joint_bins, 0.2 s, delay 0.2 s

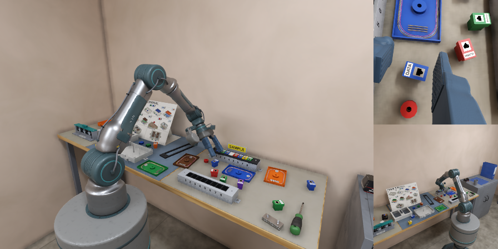R joints 20 34 100 -45 61 -55, 486 -333 86, -28 -55 -78, -89 46 -1, 52. Torso joints 119. Base. Camera -509 -547 597, 89 33 -32, 35 -94 0

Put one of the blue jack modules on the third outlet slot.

128 135 129 124 123 135 147 128 128 128 128
